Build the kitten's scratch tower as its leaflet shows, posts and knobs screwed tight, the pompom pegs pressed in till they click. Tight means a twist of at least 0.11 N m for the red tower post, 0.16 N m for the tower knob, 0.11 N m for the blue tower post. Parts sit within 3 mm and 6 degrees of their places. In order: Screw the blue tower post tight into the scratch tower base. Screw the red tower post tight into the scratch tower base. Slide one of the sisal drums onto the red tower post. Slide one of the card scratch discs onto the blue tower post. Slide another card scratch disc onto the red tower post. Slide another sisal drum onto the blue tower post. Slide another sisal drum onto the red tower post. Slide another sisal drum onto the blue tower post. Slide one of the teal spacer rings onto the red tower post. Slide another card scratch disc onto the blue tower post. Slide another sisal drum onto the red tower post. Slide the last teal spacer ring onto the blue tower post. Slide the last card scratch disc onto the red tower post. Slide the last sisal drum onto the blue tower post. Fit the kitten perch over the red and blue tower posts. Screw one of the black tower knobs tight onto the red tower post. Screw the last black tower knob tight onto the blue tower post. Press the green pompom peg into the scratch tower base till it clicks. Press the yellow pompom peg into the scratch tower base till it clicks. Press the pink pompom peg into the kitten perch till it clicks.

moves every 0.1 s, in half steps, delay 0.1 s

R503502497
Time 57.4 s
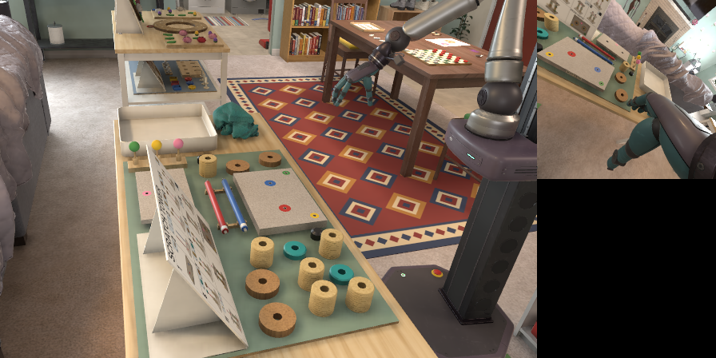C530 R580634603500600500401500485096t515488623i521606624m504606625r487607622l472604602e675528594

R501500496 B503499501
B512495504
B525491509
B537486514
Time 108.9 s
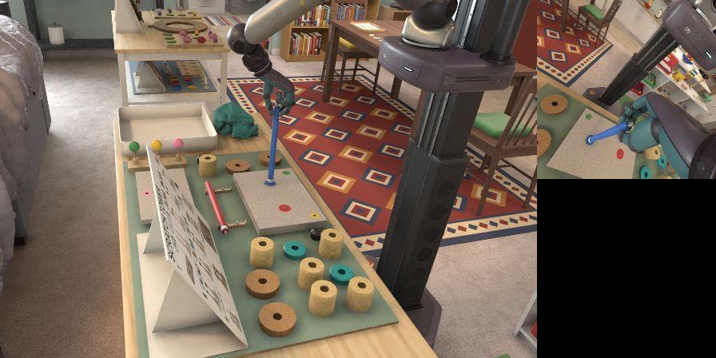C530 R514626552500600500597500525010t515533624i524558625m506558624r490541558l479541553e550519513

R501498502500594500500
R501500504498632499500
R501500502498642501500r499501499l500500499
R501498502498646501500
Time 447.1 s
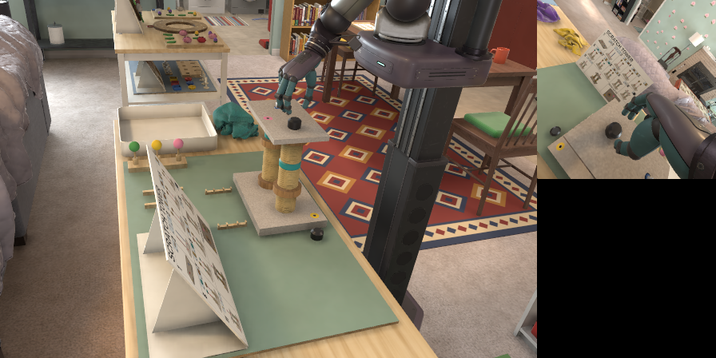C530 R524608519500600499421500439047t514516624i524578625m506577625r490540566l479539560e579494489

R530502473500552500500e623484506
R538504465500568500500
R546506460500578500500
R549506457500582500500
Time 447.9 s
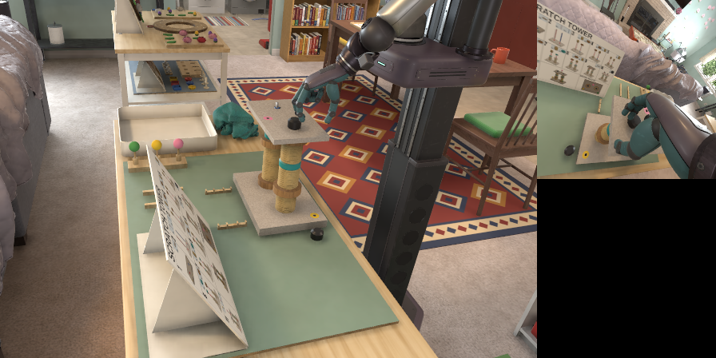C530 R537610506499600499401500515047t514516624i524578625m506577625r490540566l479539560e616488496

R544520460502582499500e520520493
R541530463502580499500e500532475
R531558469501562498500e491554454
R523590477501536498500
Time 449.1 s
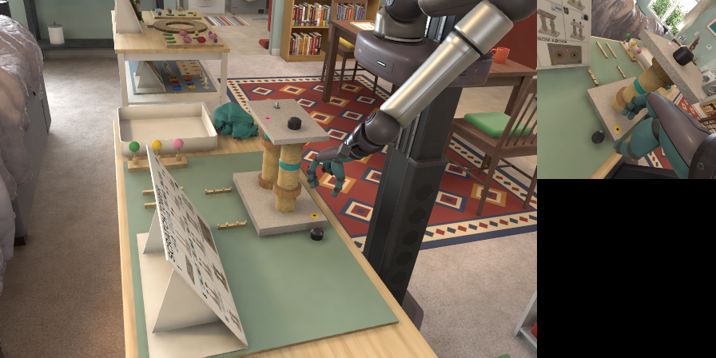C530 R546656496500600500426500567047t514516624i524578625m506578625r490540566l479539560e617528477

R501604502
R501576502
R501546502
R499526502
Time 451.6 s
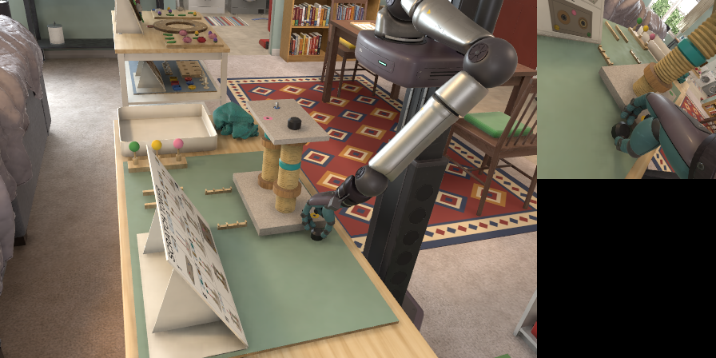C530 R545686496498600502426497567031t515520624i524569625m506564621r490540566l479539560e615561477

Ri500496500
Ri500496500m500508505
Ri500496500
Ri500496500
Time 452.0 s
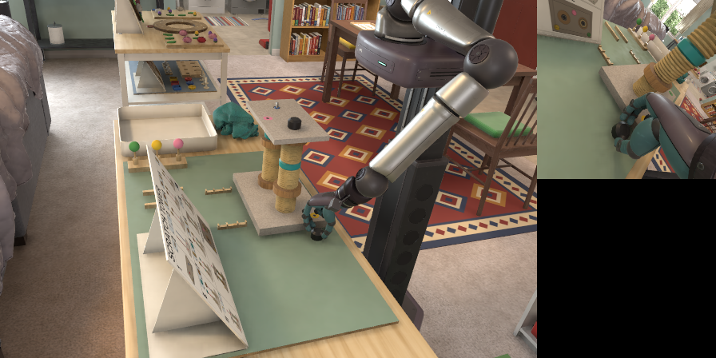C530 R546686496497600503426496567031t515518624i524565625m506564621r490540566l479539560e616561477

Ri500495500
R503522505i500495500
R505498505t500504500i499499500m500507505
R505468505t500509499i499498499m500505504r500501499l500500499
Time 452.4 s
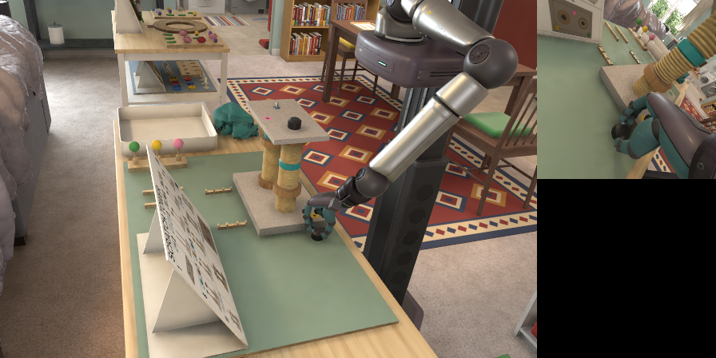C530 R546686496497600503426496567030t515518624i524561626m506564621r490540566l479539560e616561477

R503428505r500500497l500500498
R498388506t500509499i499496499m499498500l501500497e491384485
R499366502t501507499m500496499r500500497
R501362502t500501501i500498501m500497501r500500503l500500502
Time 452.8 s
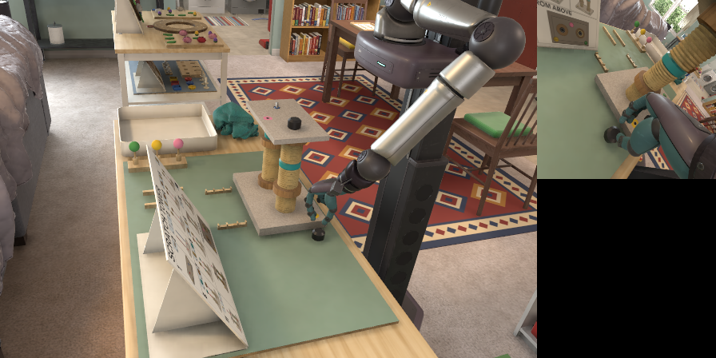C530 R546674496500600500426500567020t515528623i523558624m506567624r490540563l479539557e615550475

R501362502t500501501i501498501m500497501
R501364502i501497501m500497501
R501364502t500503501i500495500m500495500
R501364502t500504500i500495500m500495500
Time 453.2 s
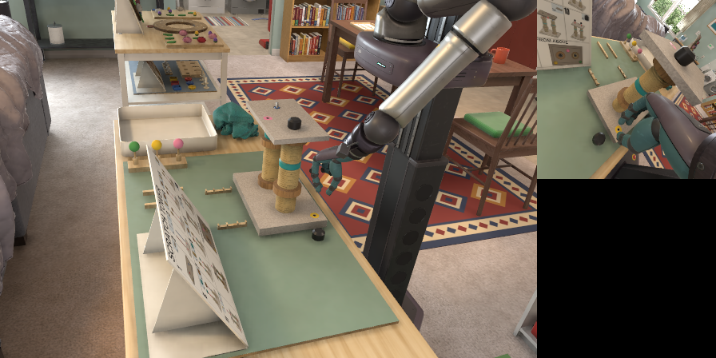C530 R546650496500600499426500567015t515530624i524555626m506563625r490540566l479539560e616527477

R501364502t500505500m500495500
R499364504t500505500m500495500
R495370511502496501500t500504500m500495500
R490382520502488501500t499504500m500495500
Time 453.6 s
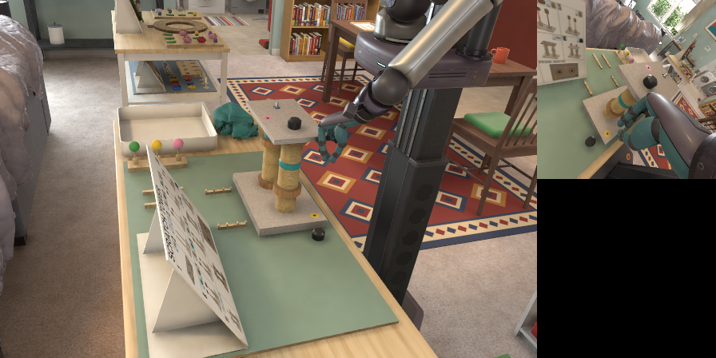C530 R546627496500600499426500567004t516535624i524551626m506557625r490540566l479539560e619506486

R486412527502462501500t499505500m500495500
R484444531502436501500t500505500m500496500
R482470535502416501500t500505500m500497500
R482482537502410501500t500503499i499498499m500498499r500500499
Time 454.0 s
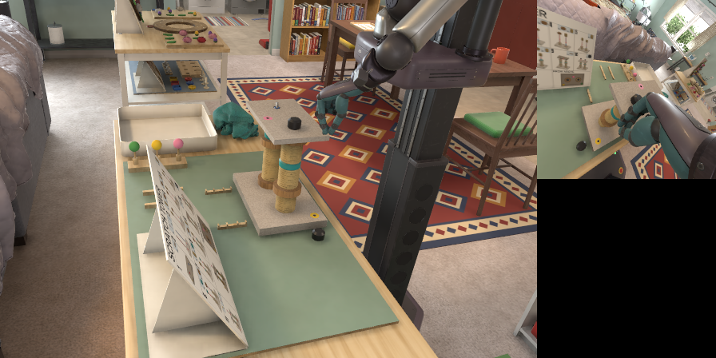C530 R543613500500600500412500547000t515540625i524551626m506552626r490540566l479539560e622492496

R479488540502408501500t501508497i499496498m500496498r500500498l500500498
R478490542502408501500t501513495i498493497m499493496r500500497l501500497e480512476
R478492544502408501500t501505498i500498499m500497499r500500497e463532453
R478494544502410501500t501503499m500498499r500500497l501501497e441550435
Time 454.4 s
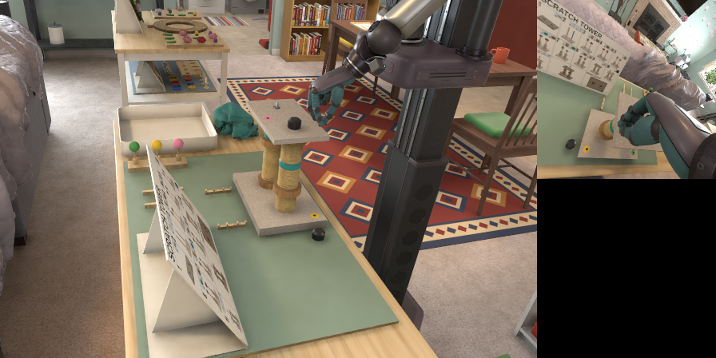C530 R540610507500600502400500494000t515542624i523550625m506550625r490540564l479539557e621490497

R478496544502410499500r500500497e410566426
R477496546501408498500t500503499r500501498l500501498e372574422
R477496546501408498500e341576435
R475494547501408498500e322574453
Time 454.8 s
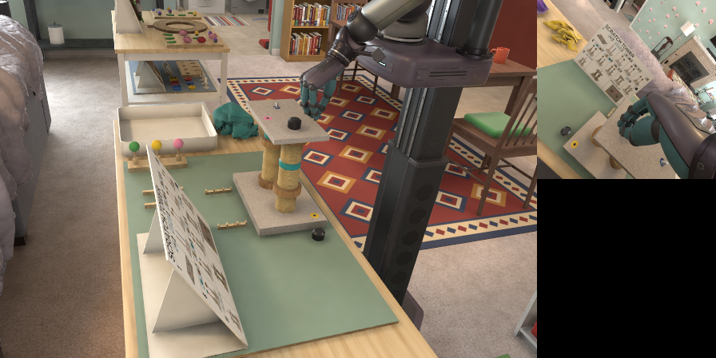C530 R536610514499600503417501444000t515541624i524550625m507550625r491540561l479540555e608499486

R475494547501408498500e321568473
R475494547501408498500i499498500e330566492
R477496548501408498500e347562507
R474496549501410498500e367556516
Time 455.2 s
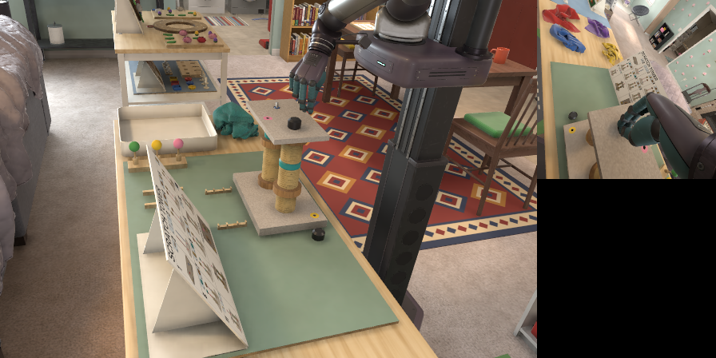C530 R532609521498600504459502409000t515541624i524550625m507550625r491541561l479540555e579511480

R474496549501408498500e383532529
R474494549501408498500e398504541
R475494547501408498500e415476548
R475494547502408499500e435476543
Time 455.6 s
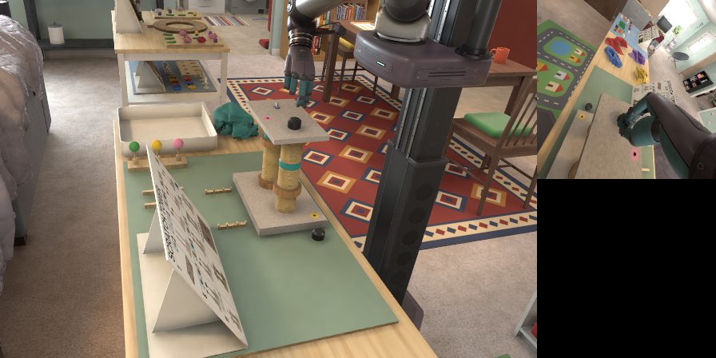C530 R528608529497600503512503401000t515541624i524550626m507550625r491541561l479540555e558517484

R475494547502408499500e447474542
R477494548502408499500e464484528
R476494545502410501500e474496518
R477494546502410501500e484514504
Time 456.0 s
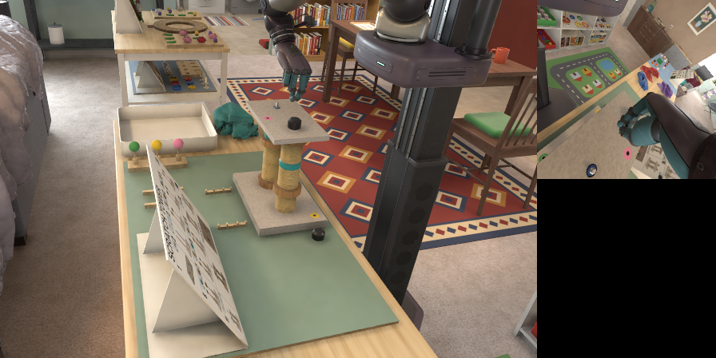C530 R524607536496600502562504422000t515541624i524550626m507550625r491541561l479540555e548513491

R477494546502410499500
R477494546502408499500
R476494545502408499500
R477496546502408501500e512516487
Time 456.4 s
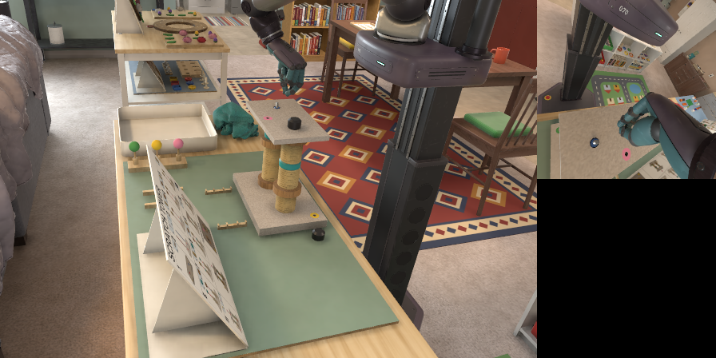C530 R519606544496600500594504465000t515541624i524550626m507550625r491541561l479540555e546515491

R479496540502408501500e522516481
R482500535504414501500
R487512526502440499500
R493524519502468501500
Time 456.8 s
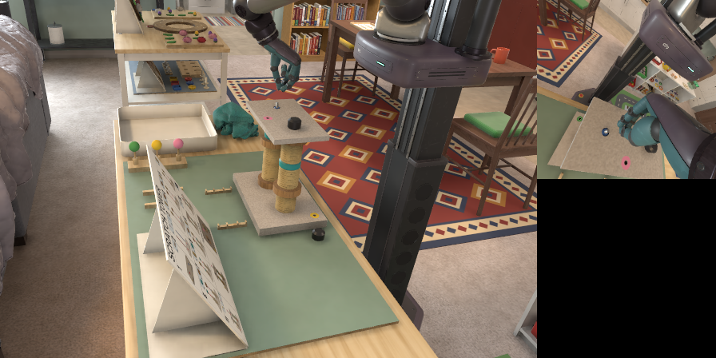C530 R516606550496600499598504517000t515541624i524550626m507550625r491541561l479540555e549517489

R496526514
R497520510
hold
hold
